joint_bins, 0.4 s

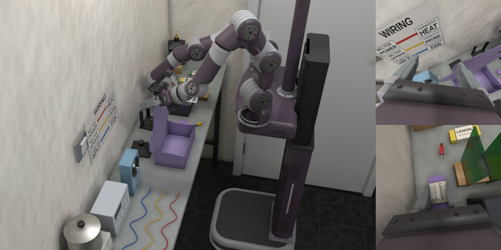R joints -10 76 26 36 134 -62 130, 564 -246 28, -2 -65 -76, -100 1 1, 39. L joints 29 -7 28 129 118 36 3, 452 274 349, 82 -14 -56, -41 -82 -40, 94. Torso joints 775. Base. Camera 17 1574 1382, 17 -75 -64, -98 -22 0

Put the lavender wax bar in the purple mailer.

121 82 144 158 129 126 124 76 128 128 128 128 128 128 128 255 128 128 128 128
